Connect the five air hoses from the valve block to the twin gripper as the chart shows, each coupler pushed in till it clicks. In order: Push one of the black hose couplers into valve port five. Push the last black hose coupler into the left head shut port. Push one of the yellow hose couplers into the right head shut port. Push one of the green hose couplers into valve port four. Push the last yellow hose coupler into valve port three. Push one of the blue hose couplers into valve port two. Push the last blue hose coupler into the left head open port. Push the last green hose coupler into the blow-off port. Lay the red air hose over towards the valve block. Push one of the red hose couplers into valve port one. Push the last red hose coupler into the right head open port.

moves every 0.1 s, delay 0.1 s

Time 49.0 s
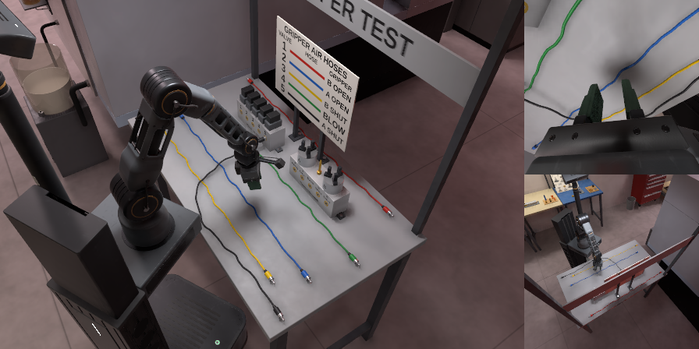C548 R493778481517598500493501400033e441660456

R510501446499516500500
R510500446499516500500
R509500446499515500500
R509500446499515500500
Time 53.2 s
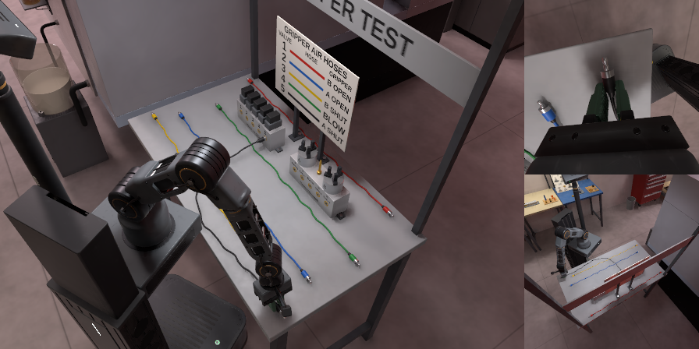C548 R507798393510598485417500445016e463675419

R529479533501485500500
R533487536500483500500
R534492537500482500500
R534493537500482500500
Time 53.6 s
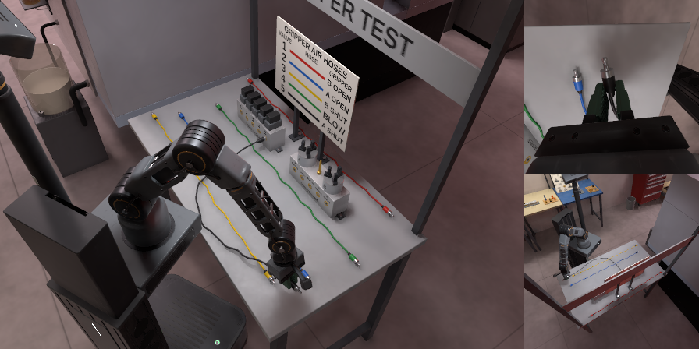C548 R522790410513598488434500425016e464674428

R533493537500482500500
R533494537501482500500
R532494537501482500500
R528494537500482499500
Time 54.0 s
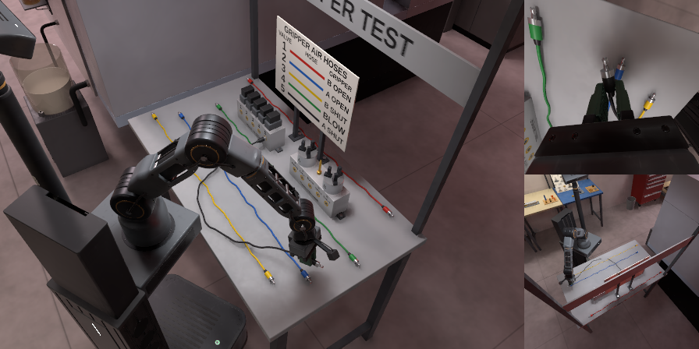C548 R536787426515599492457500410016e469677435

R521494539500482499500
R514495540500482500500
R507496541500482500500
R499497542501482500500
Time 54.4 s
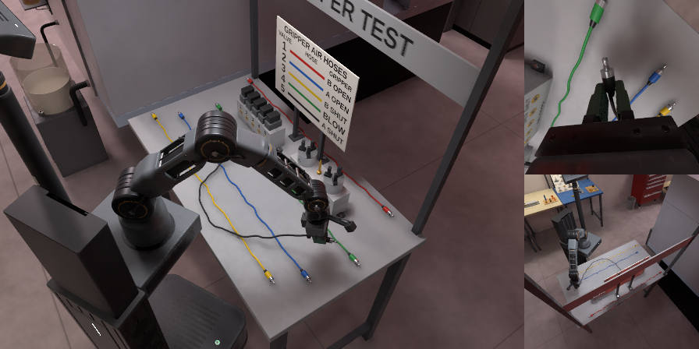C548 R543785441517598496480499402016e471679443

R490498543501482500500
R484499545500482500500
R480500545500482500500
R477501545500482500500
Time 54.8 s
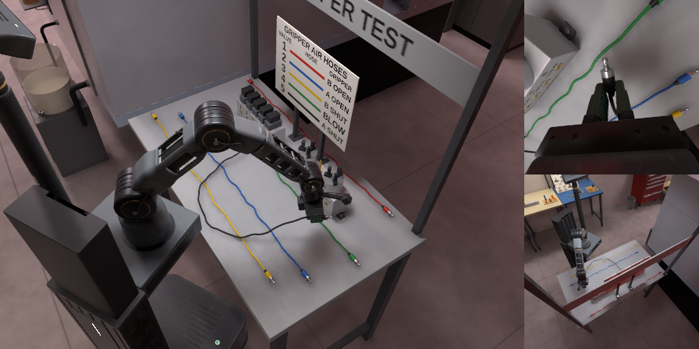C548 R537784463518598502511500401016e468677451

R476500546500482500500
R476500546501482500500
R475500546501482500500
R476502545500483500500
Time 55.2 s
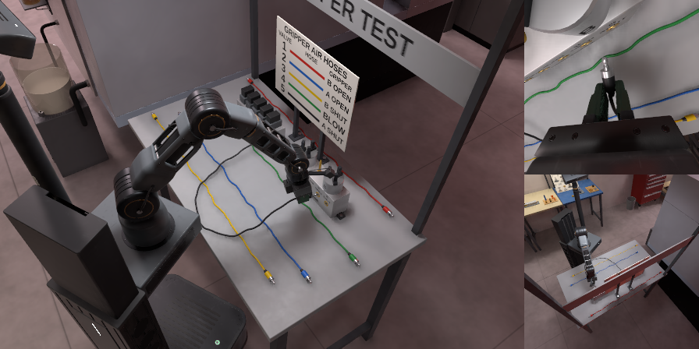C548 R526784483517598507538500407016e462674459

R480510541500484501500
R486518535500487501500
R495522521501493500500
R500521508
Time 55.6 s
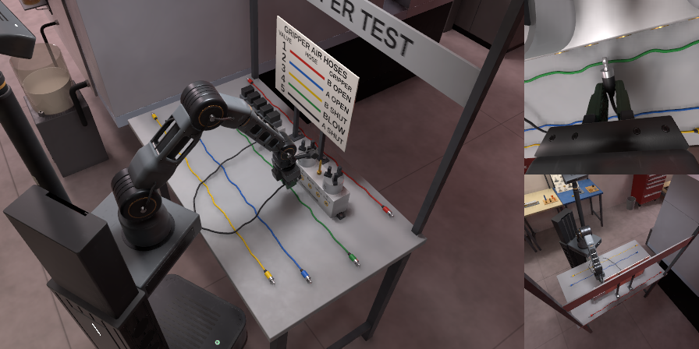C548 R520791498515598509554500416016e463678467

R502513502
R501504500500500500500
hold
R500500499
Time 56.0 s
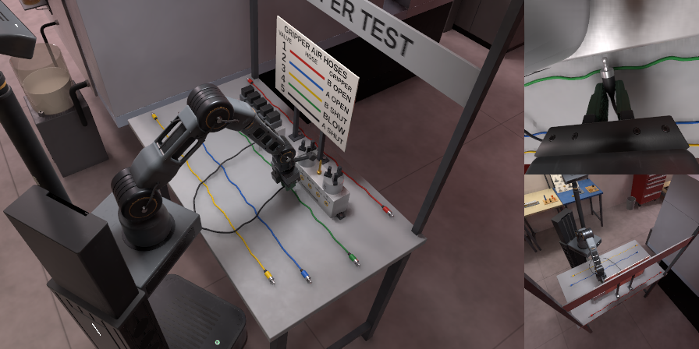C548 R520794498515598510555500416016e465680468

R501500500
R503500502
R506501505
R508501506
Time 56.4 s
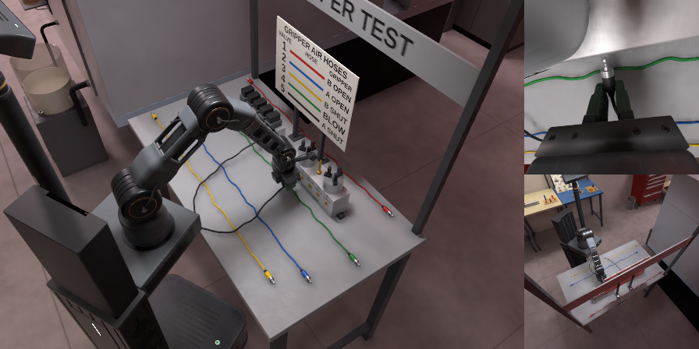C548 R521795499515598510555500416016e465681469

R508500505
R508499505
R511499507500500500500
R514500508
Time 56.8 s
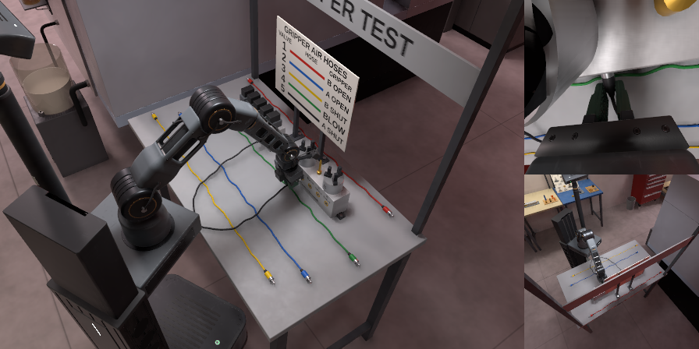C548 R524795501514599509555500416016e467684470

R515500509
R514499509
hold
hold
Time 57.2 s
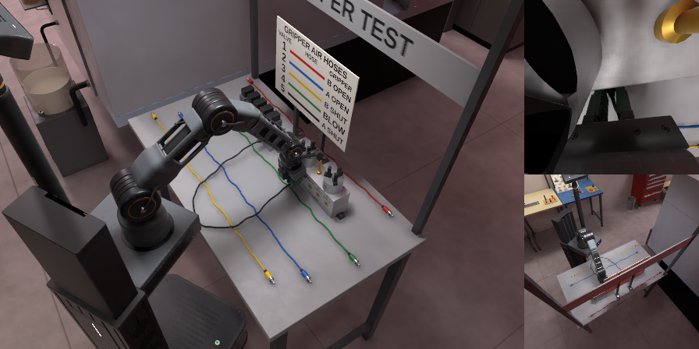C548 R525795502512599508555500416016e468685470

R505500502
R500500499
R499500498
R499499498500500499516
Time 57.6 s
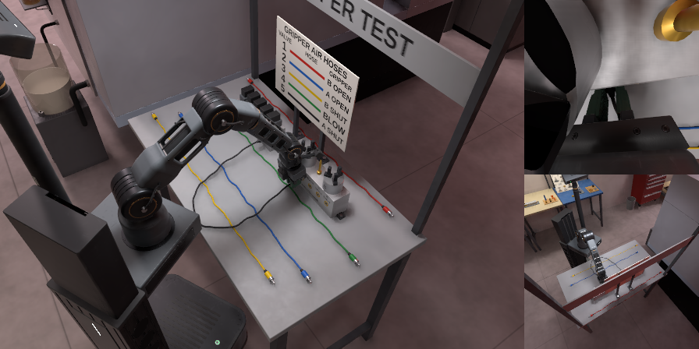C548 R525795502514599509555500416016e467684470

hold
hold
hold
hold
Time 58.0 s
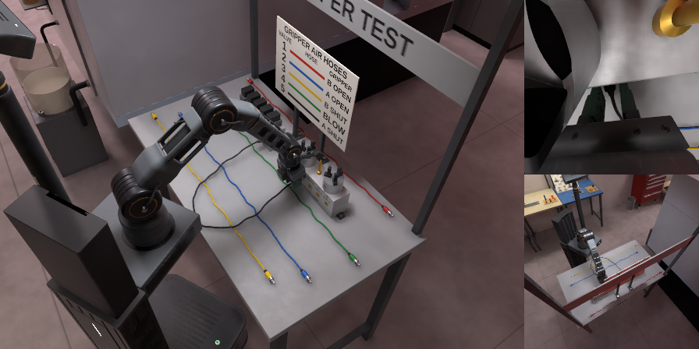C548 R525795501514599509555500416032e467684470

hold
hold
hold
R493490496
R485478491501500500500
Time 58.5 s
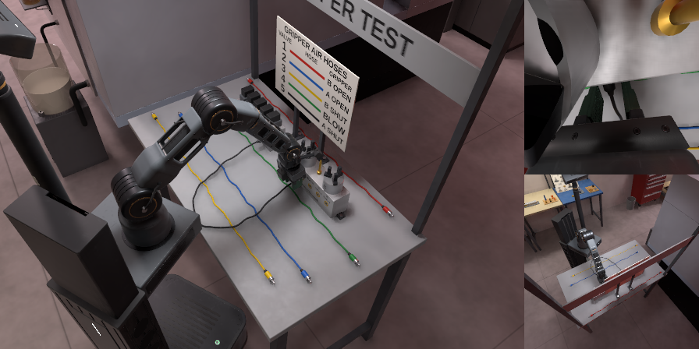C548 R523792500514599509555500416032e466682469

R479469484501502500500
R477466479500504500500
R480473472500509500500
R484483467500515501500
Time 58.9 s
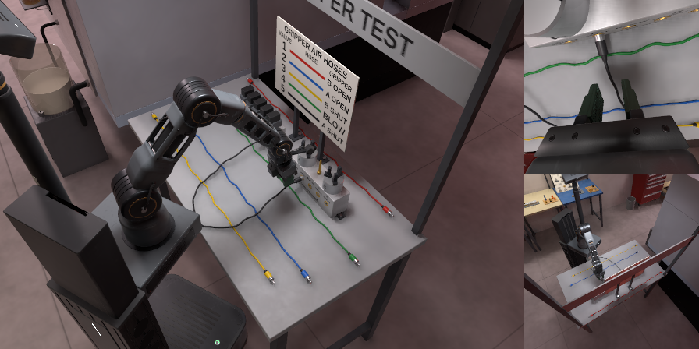C548 R515780492516598509549500413032e455669461

R490493466500518501500
R493499468499518500500
R494501468499518500500
R495500468500519500500
